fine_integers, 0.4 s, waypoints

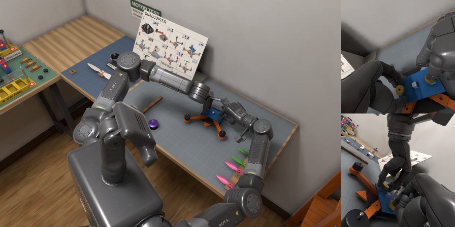R 608 128 46, 0 61 -79, -1 79 61, 0, tips 21 44 80, 17 51 125, 6 43 74, -10 40 66, -22 39 60. L 576 201 43, 0 -1 -100, -84 -55 0, 25, tips 15 -27 124, 24 -67 125, 6 -67 125, -10 -40 66, -21 -39 59. Base. Camera -11 -362 935, 37 54 -76, 82 -57 0
60797,12768,4585,-101,29728,10073,0,2068,4447,8015,1676,5082,12532,612,4345,7401,-982,4006,6612,-2233,3891,5956,57578,20081,4277,27537,-14938,138,2519,1531,-2679,12406,2366,-6671,12484,607,-6725,12504,-977,-3997,6561,-2146,-3883,5925,0,0,0

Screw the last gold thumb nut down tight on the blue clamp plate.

60786,12938,3067,-91,29859,9812,0,2063,4458,8015,1577,5229,12516,570,4394,7404,-978,3997,6652,-2211,3832,5992,57693,20046,4222,31374,439,-38,1385,1539,-3254,12408,2367,-6154,12487,606,-5949,12515,-978,-3997,6568,-2123,-3885,5935,-3,-1,3
